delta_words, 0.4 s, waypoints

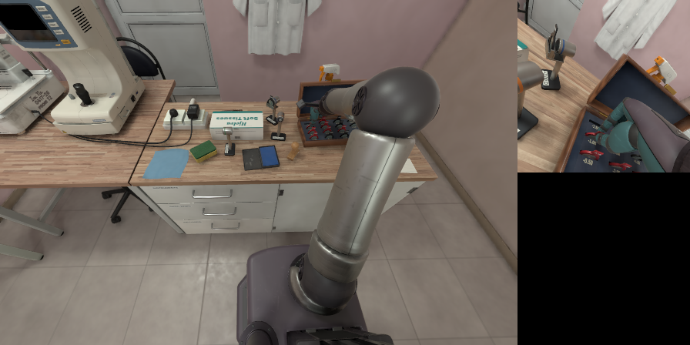R 235 544 660, 1 99 10, 4 -10 99, 0, tips 14 39 125, 17 53 126, 7 44 66, -10 42 59, -22 40 53. Base. Head -3 54. Camera 606, 0 81 58, 100 0 0

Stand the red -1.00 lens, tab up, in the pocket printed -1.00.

R right 1 down 1 open 4t500496500i499507500m500500506r500500504l500500503 B500500500
